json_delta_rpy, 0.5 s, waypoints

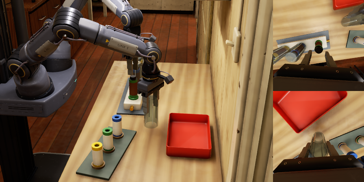R 576 -257 104, 0 0 -100, -50 -87 0, 55. L 481 -81 180, 0 0 -100, -26 -97 0, 46. Base. Camera 700 -1549 839, -12 88 -46, 99 13 -1

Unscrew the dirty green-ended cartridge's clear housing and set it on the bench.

{"right": {"position": {"x": 0.1, "y": 0.8, "z": -18.7}, "grip": 0.41}, "left": {"position": {"x": 0.2, "y": 0.3, "z": -23.2}}, "base": {"forward": 0.1, "left": 0.0, "turn_left": 0.0}}
